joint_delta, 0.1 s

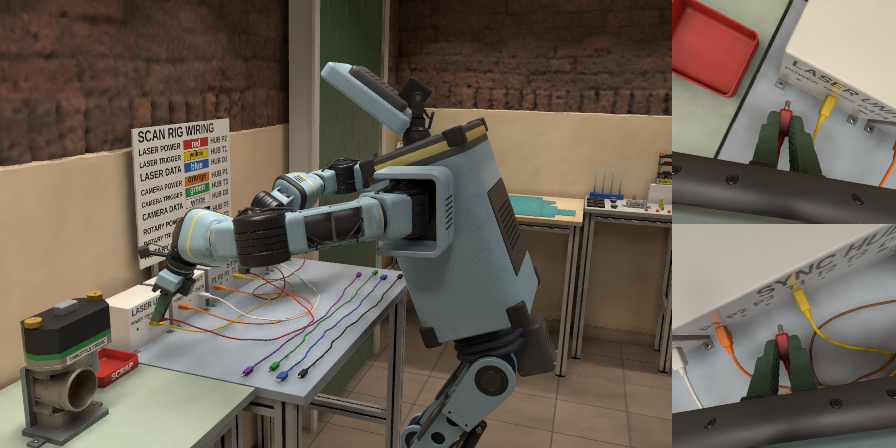R joints 109 9 -99 83 -117 80 -89, 582 -10 912, 41 -9 -91, -21 -98 1, 12. L joints 109 61 -98 98 -114 65 -122, 583 388 914, 41 10 -91, 23 -97 0, 12. Torso joints 441. Base. Camera -290 1531 1454, 35 -91 -23, -93 -36 1

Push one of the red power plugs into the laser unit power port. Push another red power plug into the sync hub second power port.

R486462499428505443396488 L482486501448535442368488
